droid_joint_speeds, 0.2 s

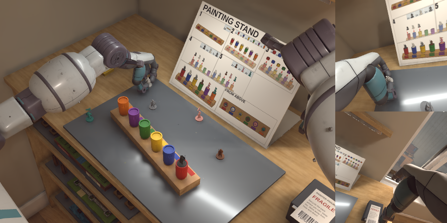R joints 106 55 -91 115 54 -74 72, 705 -207 400, 12 1 -99, 99 -10 12, 119, tips 21 -14 152, 30 130 154, 6 130 155. L joints 26 27 -2 86 20 -63 30, 745 440 9, 11 -17 -98, -91 -42 -3, 8, tips 24 -37 133, 26 -77 135, 9 -55 88. Torso joints 560. Camera 55 -473 997, 46 55 -70, 76 -64 0

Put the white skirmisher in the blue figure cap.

[0.00, 0.00, 0.00, 0.00, 0.00, 0.00, 0.00, 0.00, 0.000, 0.000, 0.000, 0.000, 0.000, 0.000, 0.000, 0.000, 0.000, 0.00, 0.00, 0.00, 0.01, 0.00, -0.01, 0.00, 0.95, 0.000, 0.000, 0.000, 0.000, 0.000, 0.000, 0.000, 0.000, 0.000, 0.000]
